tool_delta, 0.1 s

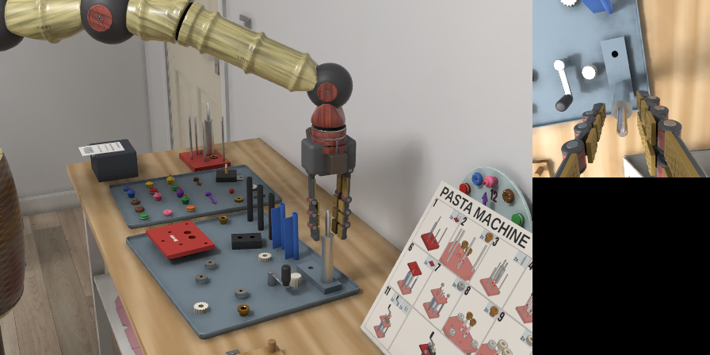R 109 611 1270, 0 100 0, 94 0 34, 37. Base. Camera 745, 0 37 93, 100 1 0

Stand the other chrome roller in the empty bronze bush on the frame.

R500500517500500500500 B500500500
